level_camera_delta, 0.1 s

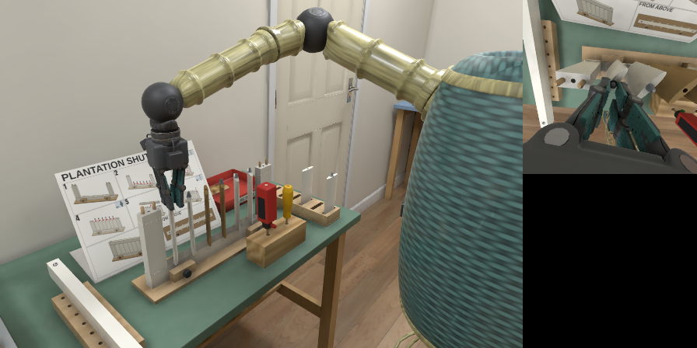R -212 388 768, 0 100 0, 80 0 60, 12. Base. Camera 623, 0 39 92, 100 0 0

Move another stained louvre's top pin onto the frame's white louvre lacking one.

R500499501500500500509 B500500500
